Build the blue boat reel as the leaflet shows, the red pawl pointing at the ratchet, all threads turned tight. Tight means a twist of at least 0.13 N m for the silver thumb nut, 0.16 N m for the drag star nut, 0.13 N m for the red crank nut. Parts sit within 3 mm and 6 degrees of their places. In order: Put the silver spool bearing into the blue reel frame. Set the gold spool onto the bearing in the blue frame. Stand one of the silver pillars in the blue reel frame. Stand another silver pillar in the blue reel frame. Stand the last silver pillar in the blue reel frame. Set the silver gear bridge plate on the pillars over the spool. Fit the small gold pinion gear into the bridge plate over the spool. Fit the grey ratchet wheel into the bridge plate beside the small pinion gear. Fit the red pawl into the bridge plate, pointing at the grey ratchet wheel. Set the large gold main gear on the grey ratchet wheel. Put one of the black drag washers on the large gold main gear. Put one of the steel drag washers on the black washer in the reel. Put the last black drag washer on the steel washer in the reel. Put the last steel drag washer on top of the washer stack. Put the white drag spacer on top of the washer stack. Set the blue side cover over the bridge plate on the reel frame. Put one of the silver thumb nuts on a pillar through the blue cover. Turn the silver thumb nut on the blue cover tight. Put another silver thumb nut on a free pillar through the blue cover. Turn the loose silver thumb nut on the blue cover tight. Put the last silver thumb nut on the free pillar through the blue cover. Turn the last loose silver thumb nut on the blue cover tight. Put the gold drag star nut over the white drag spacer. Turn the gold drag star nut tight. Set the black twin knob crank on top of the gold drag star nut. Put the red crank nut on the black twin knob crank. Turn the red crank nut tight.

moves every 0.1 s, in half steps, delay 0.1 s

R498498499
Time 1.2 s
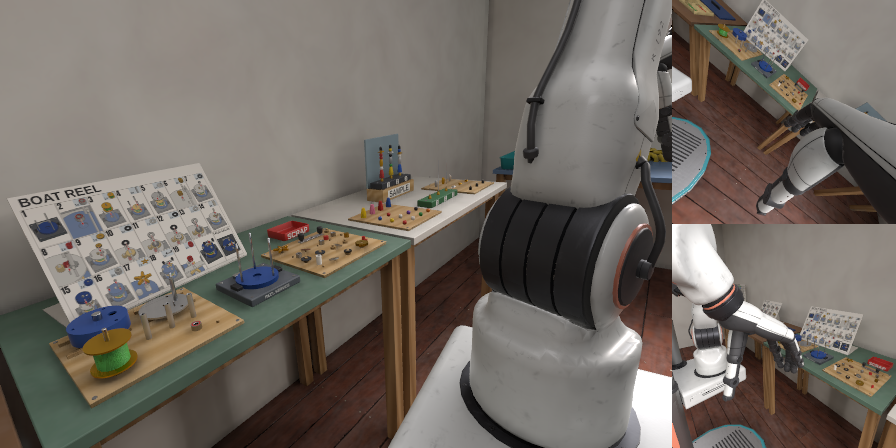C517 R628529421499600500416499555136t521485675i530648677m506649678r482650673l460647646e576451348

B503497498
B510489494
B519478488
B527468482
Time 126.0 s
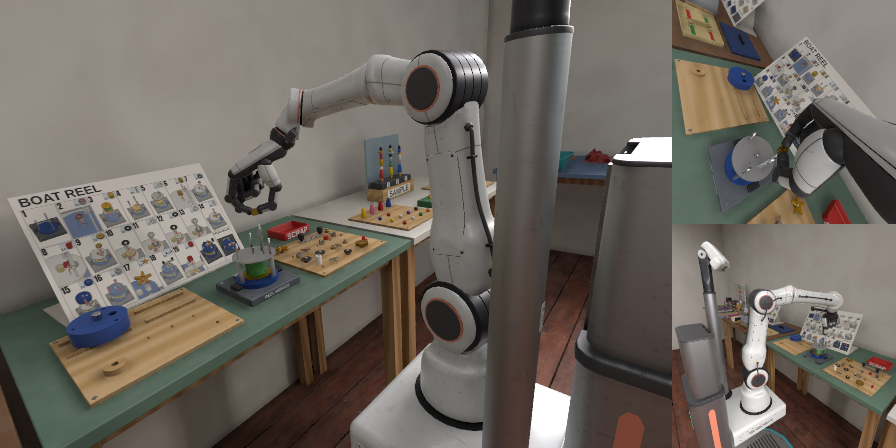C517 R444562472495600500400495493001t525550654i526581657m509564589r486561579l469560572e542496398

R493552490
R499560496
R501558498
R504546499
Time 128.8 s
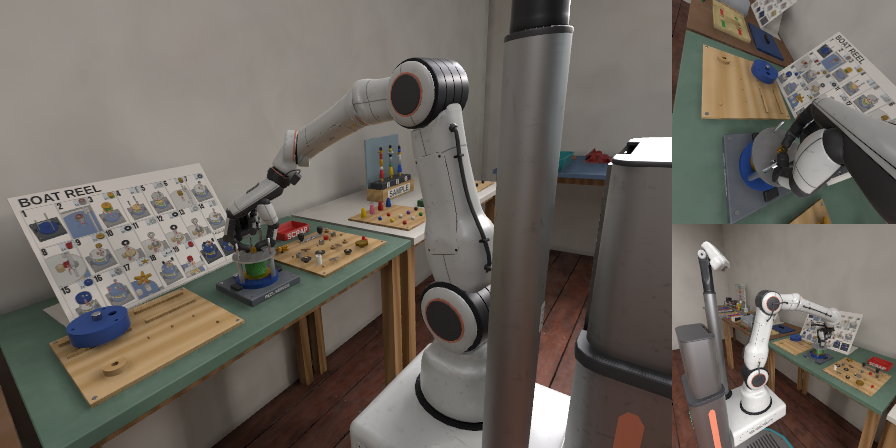C517 R442584470495600499401495485001t525550654i526581656m509564589r486561579l469560572e539497402

hold
Rt500498499i500502500
Rt500498500i500502500
Rt500497500i500503500
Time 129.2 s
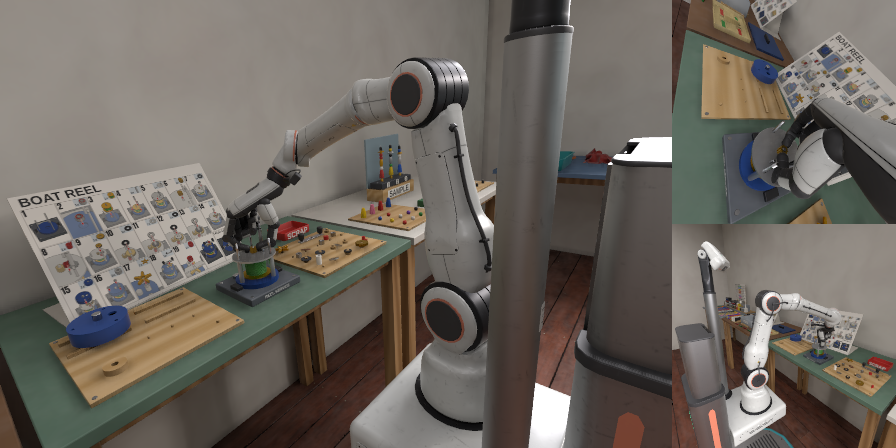C517 R442584470495600499401495485005t525548654i526584657m509564589r486561579l469560572e539497402

hold
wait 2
R502496499
R502484499
R502466499r501500500l499500500
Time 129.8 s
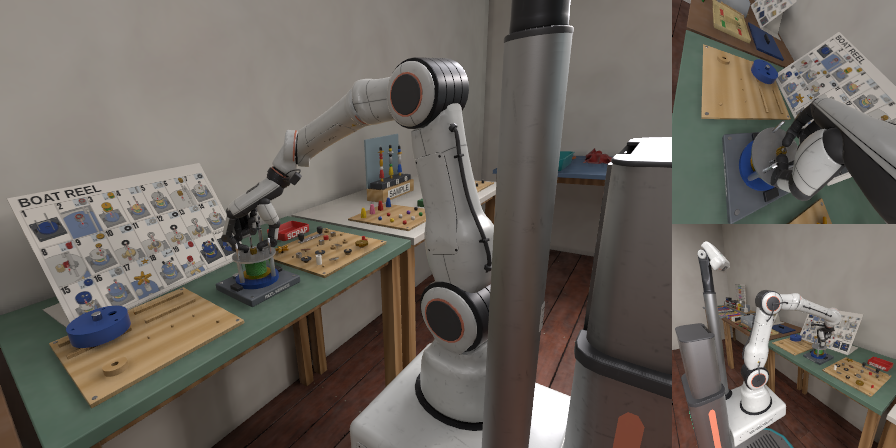C517 R442584470495600499401495485008t525546654i526586657m509564589r486561579l469560572e539497402

R502442499
R502424499t500499500i499502500m500499503r500499502l500499502
R504420501t500496500i499505499m500499508r500496505l501499504
R507426502m500499508r499497509l502497507
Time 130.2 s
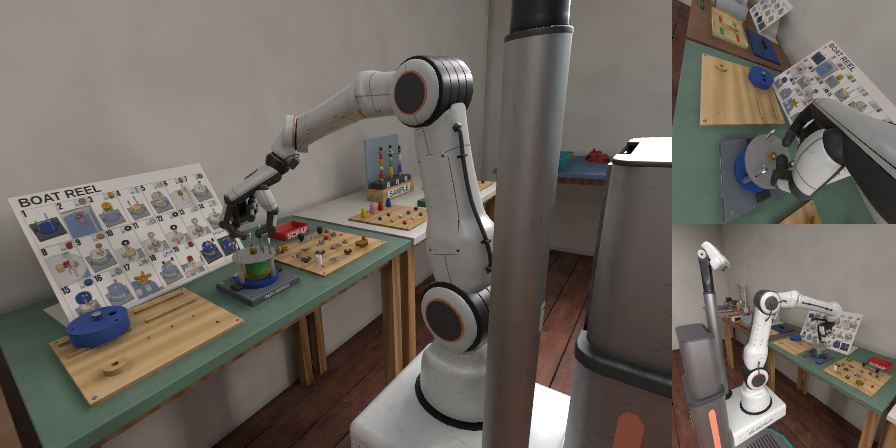C517 R442571470495600499401495485009t525545654i525587657m509563591r486561581l468559573e541496400

R522448512499508498500i500503500m499500509r499499506l502496506
R541468525499516498500m499499507r500499503l501498506
R565490541500522500500m500499506r500500503l501499505
R583508552500528500500m500500503l501500503
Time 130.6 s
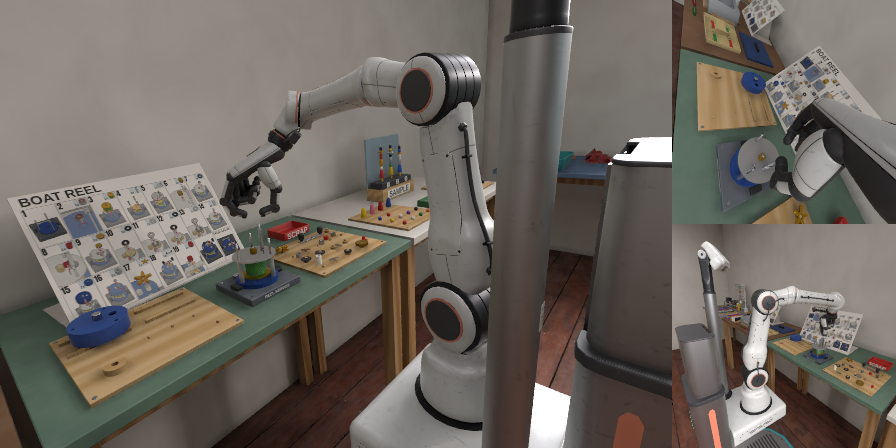C517 R448561474496600500400496493014t525541654i525592657m509562602r486558588l469555581e544495397

R593524558500532500500m500500502r500500503l501500502
R592534556500534500500r500500503
R588540555500532500500m500500501l500500501
R587544553500530500500r500500502
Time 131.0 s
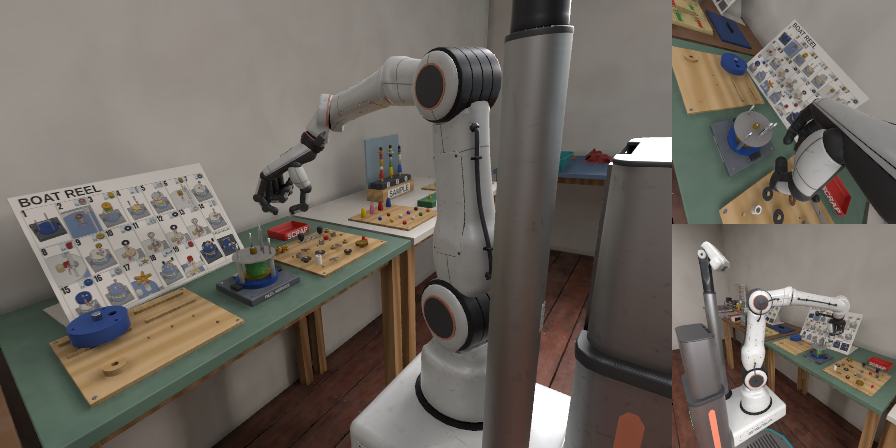C517 R467567486494600500402494517014t525541654i525592657m509562605r486558592l470555584e549495393

R588550555502530499500
R585554554502530499500
R582556550501530498500
R582560548501530498500
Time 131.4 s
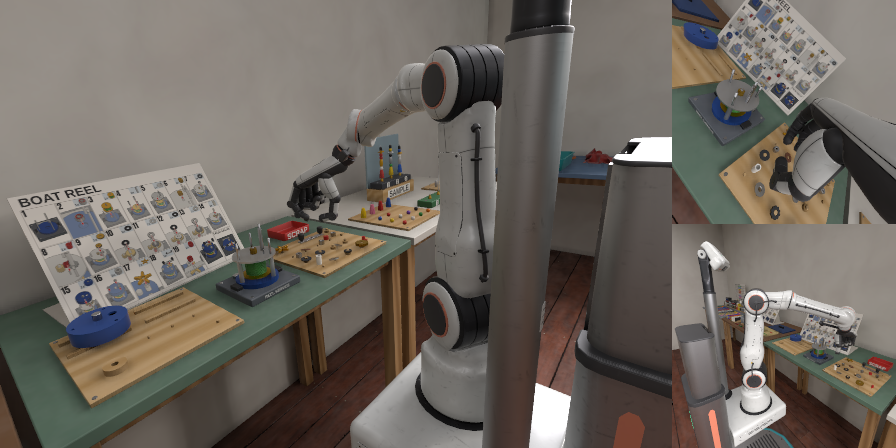C517 R486578498493600501408494539014t525541654i525592657m509562605r486557593l470555585e550495392

R577566548501528498500
R568568544502524499500
R549562531502518499500
R530548516501512498500
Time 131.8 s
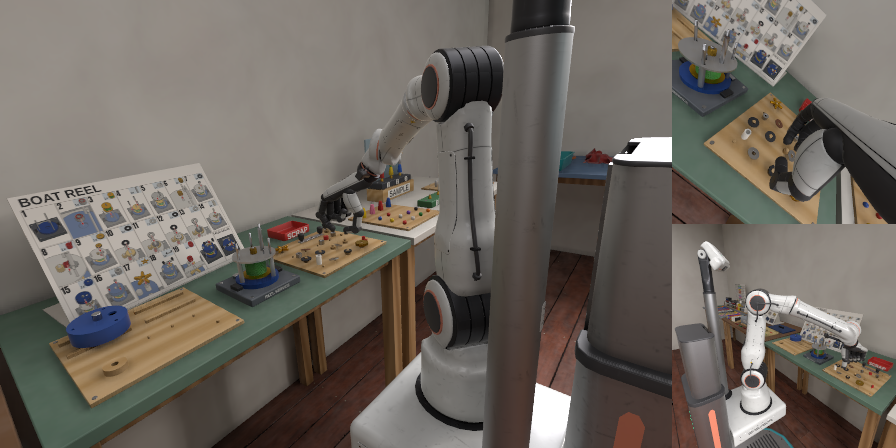C517 R502592508493600501418494556014t525541654i525592657m509562605r486557593l470555585e550495397

R512526507
hold
hold
R499498498502500499500
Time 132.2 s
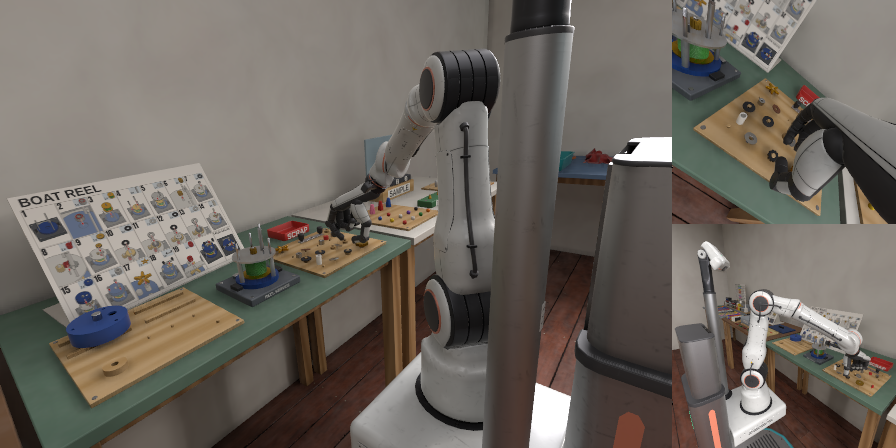C517 R504597510494600502420494559014t525541654i525592657m509562605r486557594l470555585e550495398

hold
hold
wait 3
R498500501
hold
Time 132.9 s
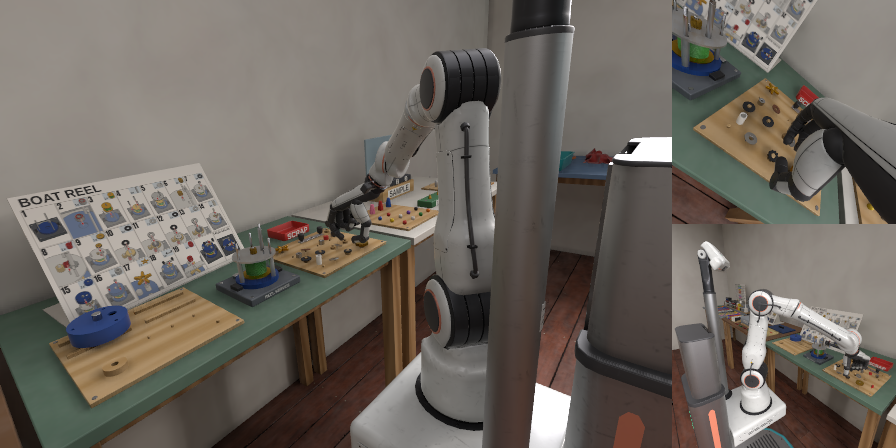C517 R504597510495600503420494559014t525541654i525592657m509562605r486557593l470555585e550495398

hold
hold
R501514498
R501528498
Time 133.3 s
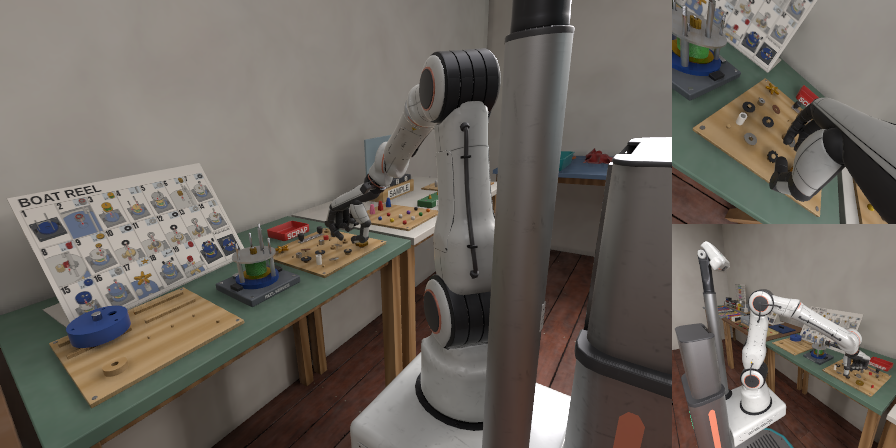C517 R504597510494600503420494559014t525541654i525592657m509562605r486557593l470555585e550495399

R501534498
R499530498
R499518498
hold
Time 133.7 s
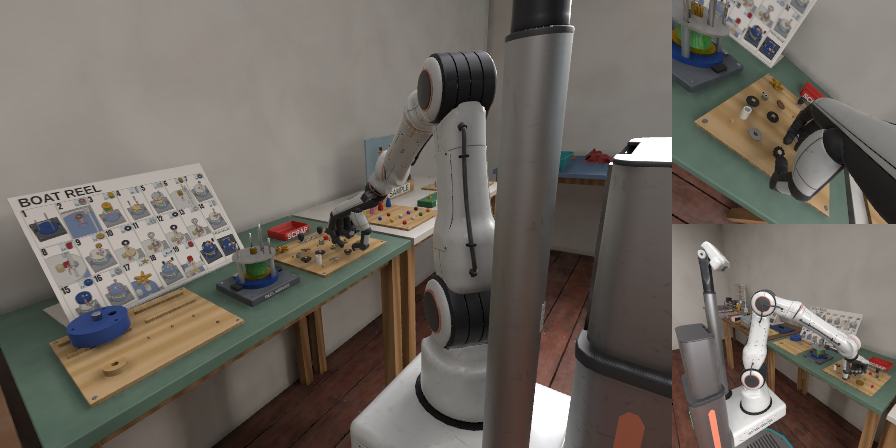C517 R504604510495600502420494559014t525541654i525592657m509562605r486557594l470555585e549496401

hold
Rt500503501i500497500
Rt500505500i500495500
Ri500495500
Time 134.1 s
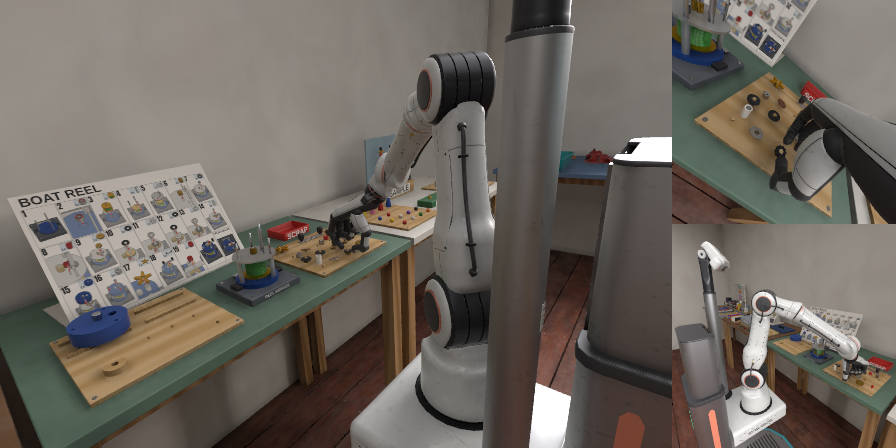C517 R504604510495600503420494559012t525543655i525590657m509562605r486557594l470555585e549496401

R502500499t500503500i501495500
Rt500502500i501495500
Rt500502500i501494500
Rt500503500i500495500
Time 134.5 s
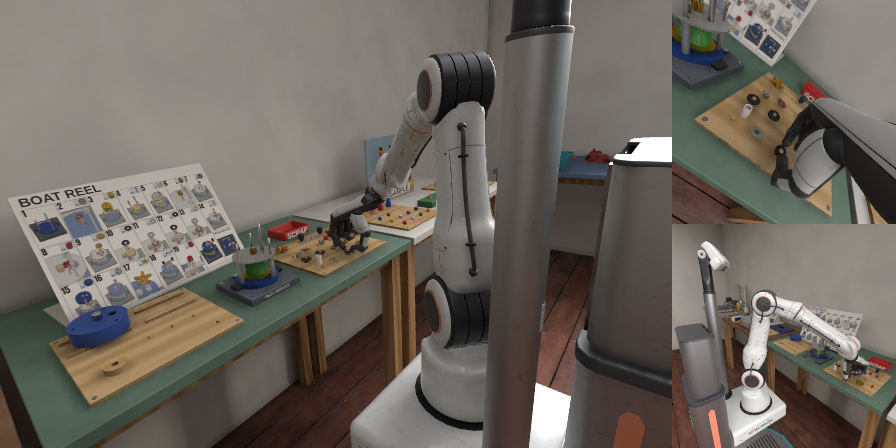C517 R504605510494600503420494559005t525547655i526584657m509562605r486557594l470555585e549496401

Rt500501499i500498498
Rt500503498i500497497m500500497r500500498l501501498
Ri501496497m500500495r500500496l501501496
Rt500506498i501493498r500500496
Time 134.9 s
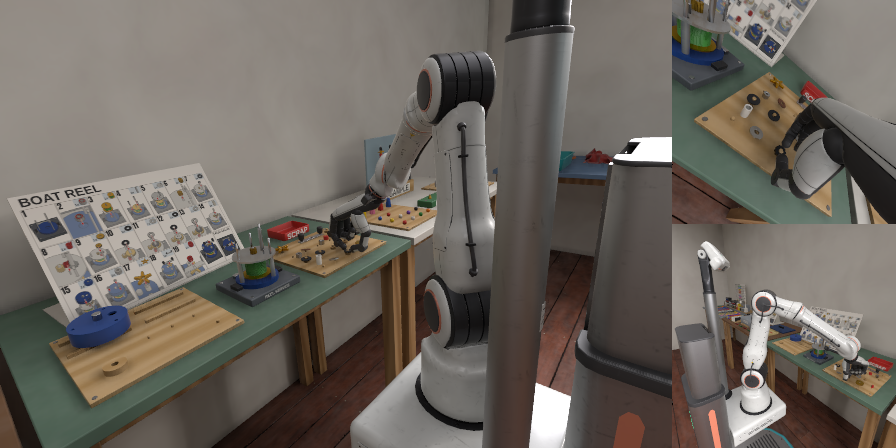C517 R504605510495600503420494559005t525547655i525584657m509562603r486558592l470556583e549496401

Rm500500495r500500496l500500496
Rt500507497i501492497m500500496r500500496l500501497
R499496498t501508497m500500496r500501496l500501497
R499484498i502491496m500500496r500501496l501501497
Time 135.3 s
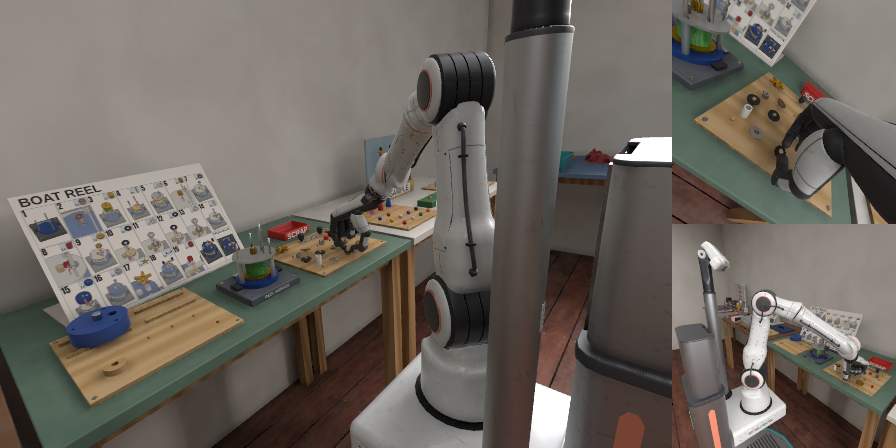C517 R504604510494600503420494559005t524547655i525583657m509562597r486557587l470557578e549496401

R499468498t501509496i502491495m500500496r500501496l500501497
R494446495502504499500
R486432489500510500500t501510496i502490495m500501497r499501497l500501497
R468424478500518500500
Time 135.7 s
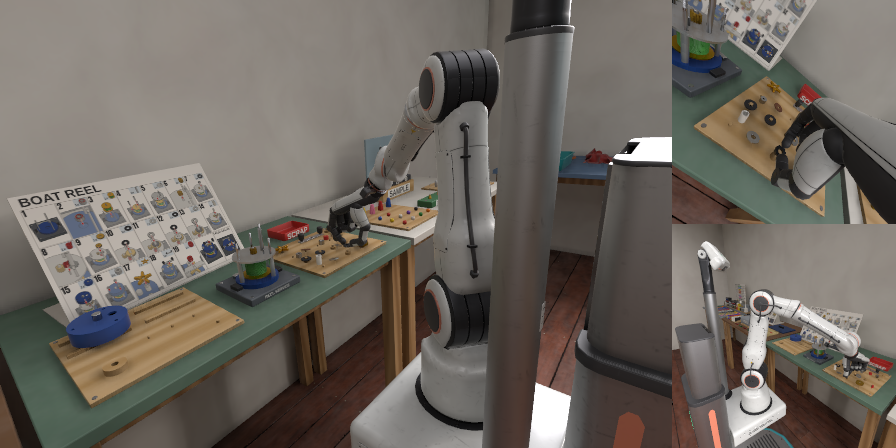C517 R503596509495600503421494561005t525547655i526583658m509562593r486559583l469558575e550495395

R453422468500526500500m500501497r499502498l500501498
R447436464500530500500
R450452465500528500500
R450460467500528500500
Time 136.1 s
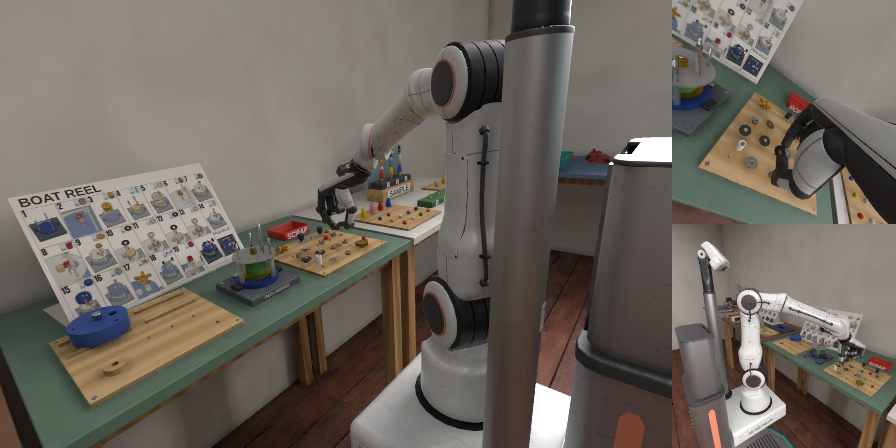C517 R494582503496600504434494575005t525547655i526583658m509563590r485560580l469559573e553495382

R451462469498528501500m500501499r500501499
R451468469498528501500
R450472467500528500500
R450474467500530500500
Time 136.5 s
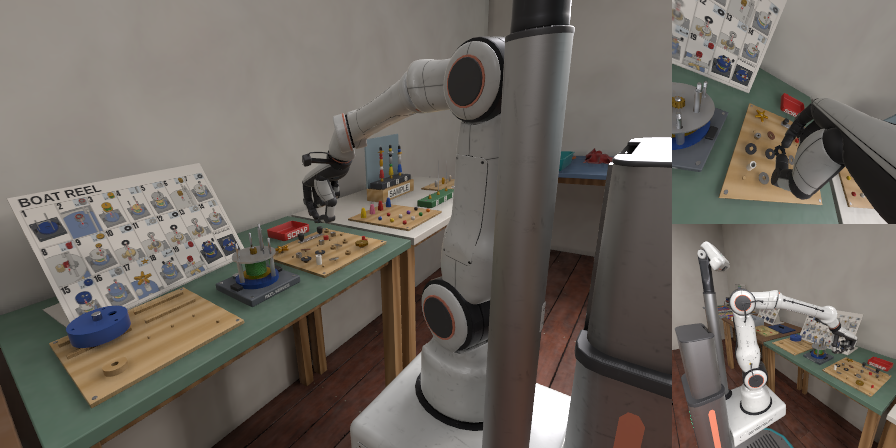C517 R483574496497600504452495587006t525547655i526583658m509564589r486561580l469559572e556495378

R445472462500534500500
R440472462500534500500
R433474460500538500500
R423474452498546501500
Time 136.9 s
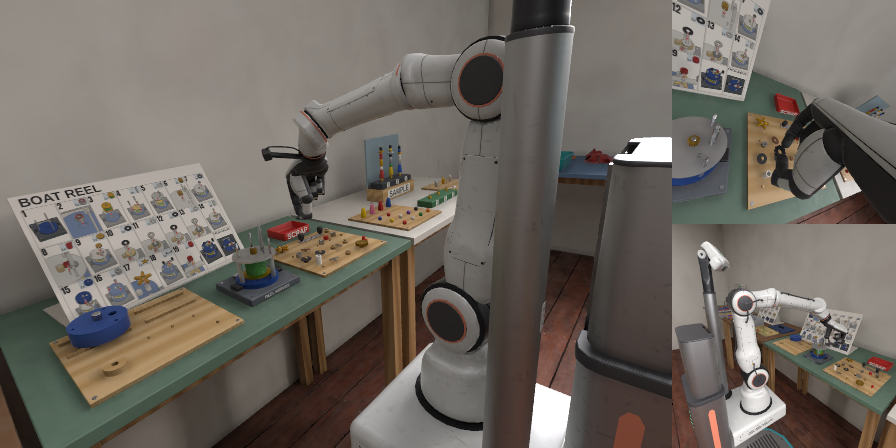C517 R471568488498600506475494597006t525547655i526583658m509564589r486561580l469559572e557495381

R415476446498550501500
R417484448499546498500
R432494456498538499500
R458508473498524499500
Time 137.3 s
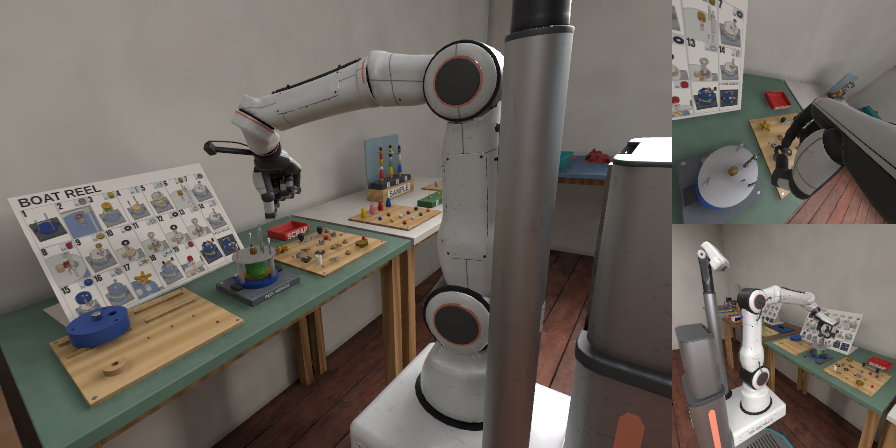C517 R453564477500600507510493599006t525547655i526583658m509564589r486561580l469559572e544495390

R481512487498512499500
hold
R502502499
hold
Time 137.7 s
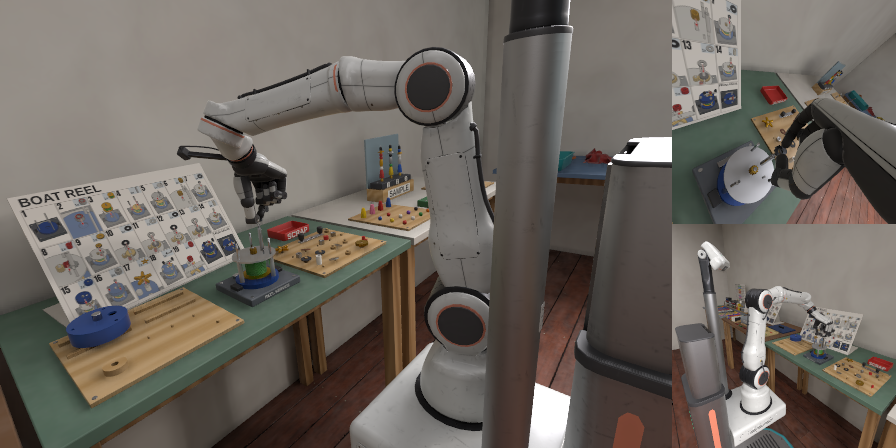C517 R449565474501600506519493598006t525547655i526583658m509564589r486561580l469559572e540495392

R502500499498500501500
hold
hold
hold
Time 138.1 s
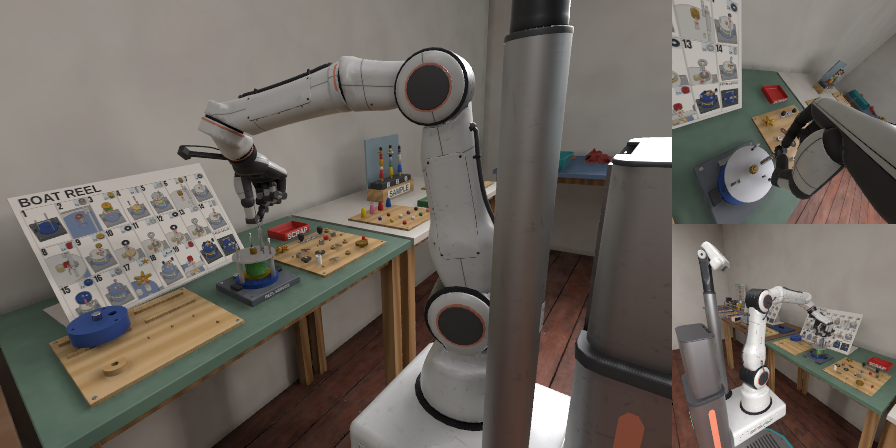C517 R449565474501600505519494598006t525547655i526583658m509564589r486561580l469559572e540495392

hold
hold
R504500501
hold
R502498501
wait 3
R502502499501500502500
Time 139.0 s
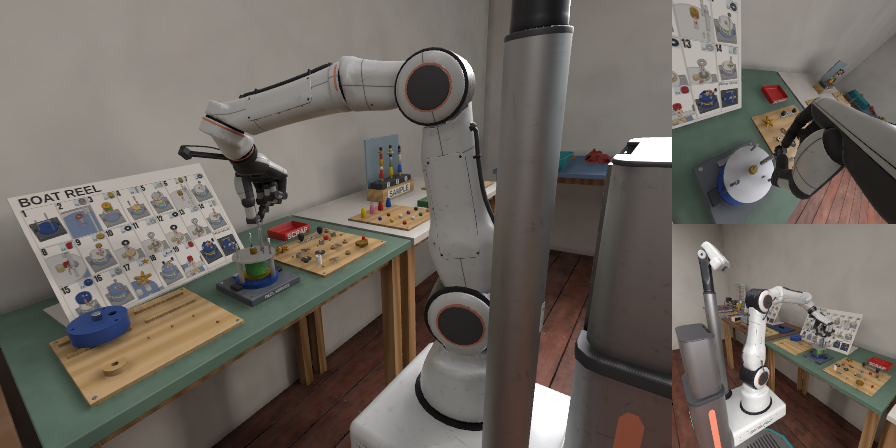C517 R449565474501600505519494598006t525547655i526583658m509564589r486561580l469559572e540495392

R502508501
R502510501
R500510500
R502510499
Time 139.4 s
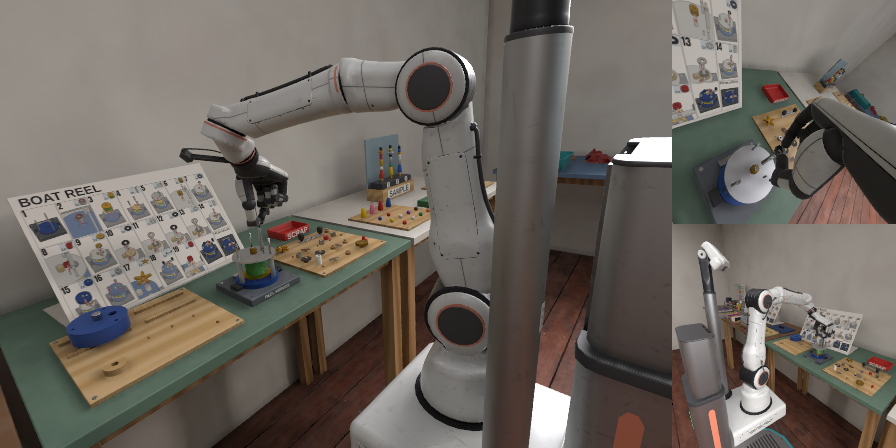C517 R449568474501600506519494598006t525547655i526583658m509564589r486561580l469559572e540495392

R502510499
R502510499
R502510499498500501500
R502510501
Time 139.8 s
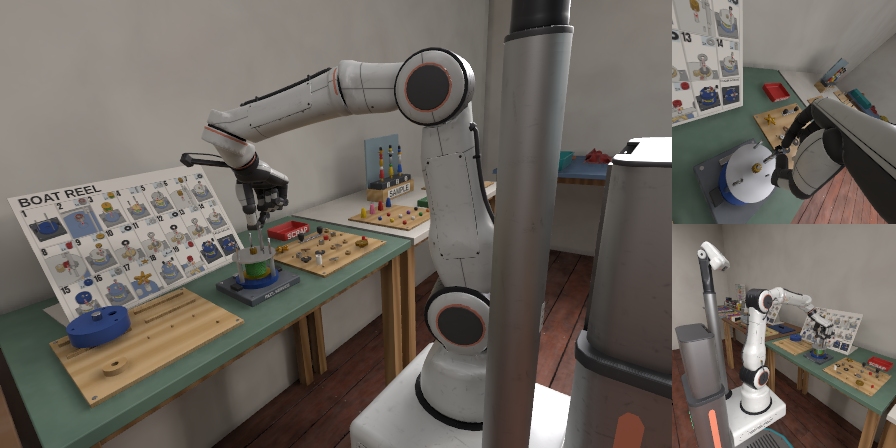C517 R449570474500600505519495598006t525547655i526583658m509564589r486561580l469559572e540495392

R502508501
R502510499
R502510499
R502510499
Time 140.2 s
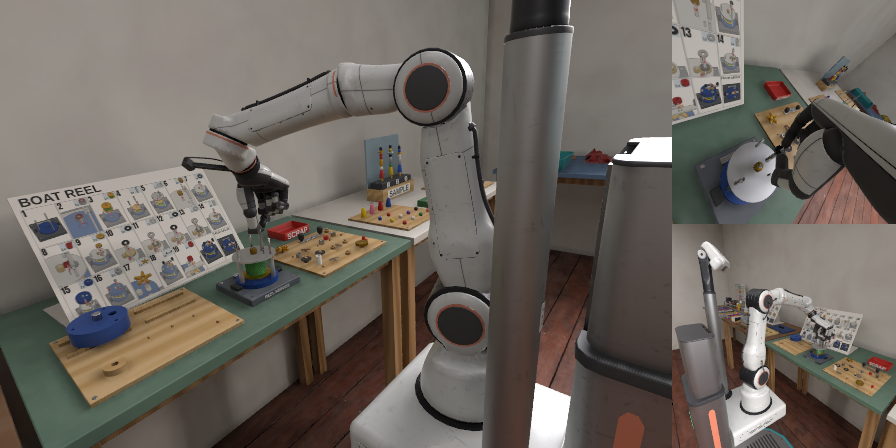C517 R449573474500600505519495598006t525547655i526583658m509564589r486561580l469559572e539496392

R502510499
R502510499
R502510499
R502510499
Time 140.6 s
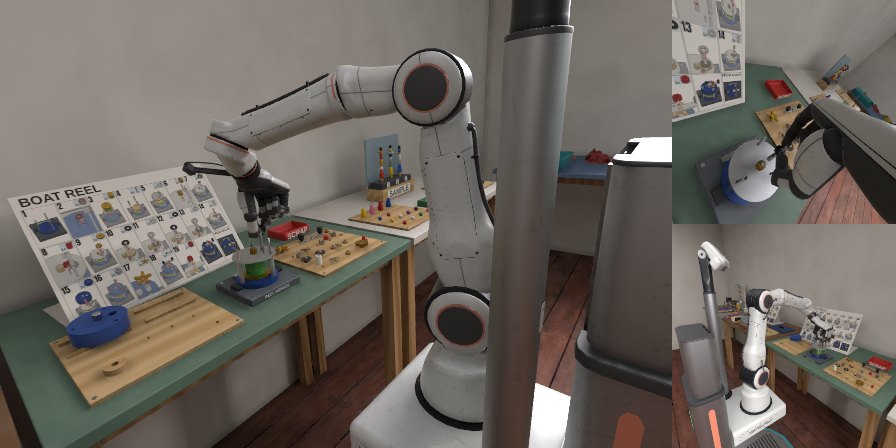C517 R449575474500600505519495598006t525547655i526583658m509564589r486561580l469559572e539496392

R502510501
R502510501
R502510499
R502510499
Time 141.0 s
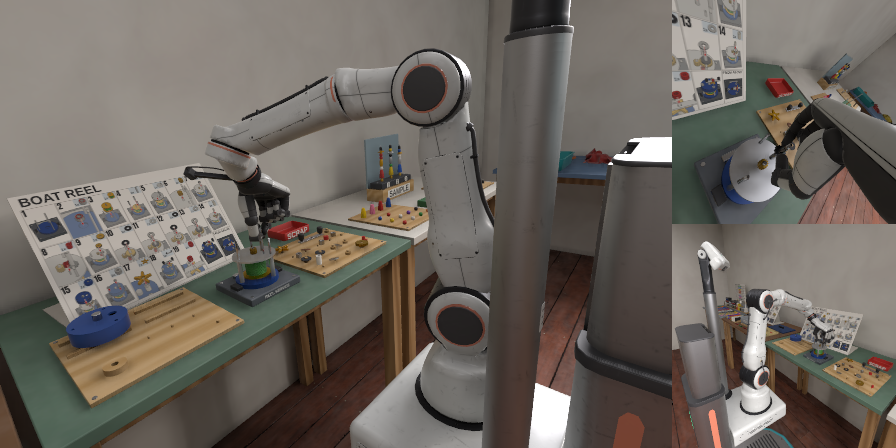C517 R449578475500600505519495598006t525547655i526583658m509564589r486561580l469559572e539496392

R502510499
R502510499
R502510499
R502510501
